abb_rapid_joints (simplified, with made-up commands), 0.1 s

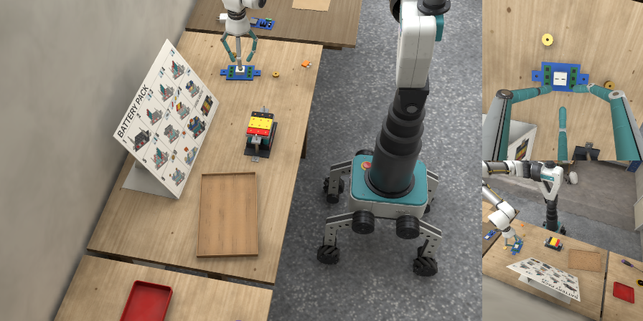R joints 116 31 -115 106 103 -72 -89, 591 -95 876, 0 0 -100, -93 37 0, 46, tips 0 -30 200, 25 15 200, -25 15 199. Torso joints 282. Base. Camera 269 1323 2176, 15 -60 -79, -98 -17 -6
MoveAbsJ [115.5,31.0,-115.5,106.3,103.0,-71.6,-89.0], v10, fine, tool0;
g_MoveTo 46.1;
Set_thumb [0.0,-29.8,199.7];
Set_index [25.3,14.5,199.6];
Set_middle [-25.4,14.7,199.3];
Set_torso [281.9];
Set_base [0.0,0.0,0.0];

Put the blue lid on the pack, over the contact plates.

MoveAbsJ [114.9,32.2,-117.4,105.3,102.1,-70.0,-87.4], v200, fine, tool0;
g_MoveTo 46.5;
Set_thumb [0.0,-30.1,199.8];
Set_index [25.8,15.0,200.1];
Set_middle [-26.0,15.3,199.8];
Set_torso [280.7];
Set_base [0.0,-0.1,0.0];
